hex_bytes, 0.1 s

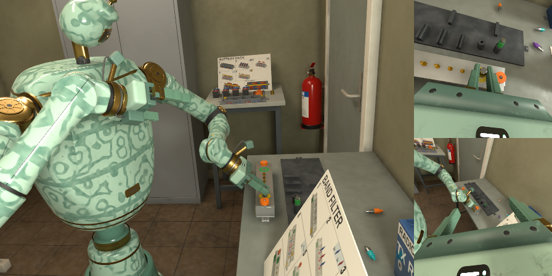R -106 192 757, 70 36 62, 71 -43 -56, 110. L 132 550 996, 73 68 -10, -15 1 -99, 15. Camera 1469, -3 34 94, 100 10 0

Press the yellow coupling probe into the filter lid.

8008008008008008000007E7800826800800800FF6
